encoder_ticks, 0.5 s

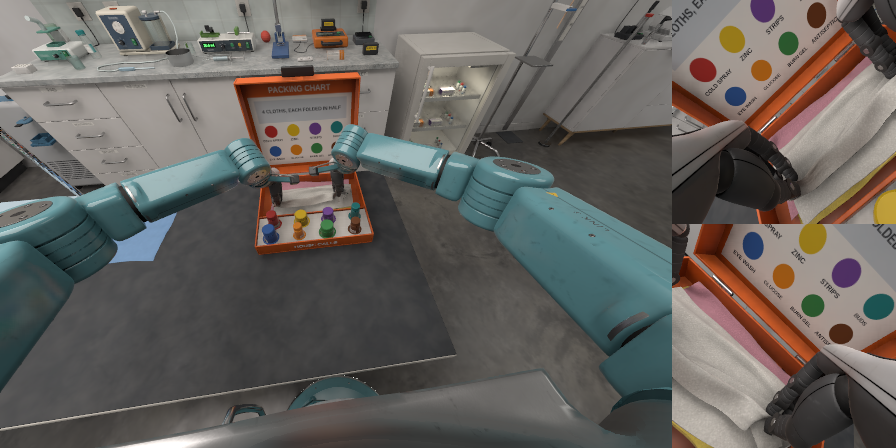R joints 81 14 -83 63 47 -64 56, 655 -85 47, -8 0 -100, 100 0 -8, 0, tips 14 33 124, 21 45 124, 3 45 125. L joints 82 20 -86 74 46 -66 62, 630 96 50, -7 0 -100, -100 0 7, 0, tips 17 -44 124, 22 -58 125, 4 -51 124. Torso joints 274. Base. Head -8 52. Camera 156 -10 522, 61 -9 -79, -14 -99 0
2973,2211,1099,2761,2588,1324,2683,0,14,33,124,21,45,124,3,45,125,2978,2278,1072,2892,2575,1293,2753,0,17,-44,124,22,-58,125,4,-51,124,274,0,0,2048,1958,2639

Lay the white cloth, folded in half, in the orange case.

2965,2209,1100,2756,2594,1324,2678,0,18,65,111,18,28,114,5,36,119,2977,2273,1054,2875,2598,1307,2747,0,19,-74,108,20,-40,117,5,-42,119,273,0,0,2048,1957,2639
